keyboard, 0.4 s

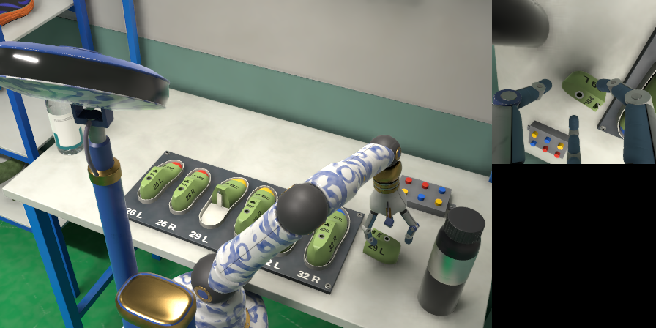R 369 1066 978, 20 97 -10, -76 22 61, 78, tips 0 -47 146, 41 24 146, -41 23 147. Base. Camera 1156, 0 65 76, 100 -1 0

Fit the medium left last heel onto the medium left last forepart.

> f16 s1
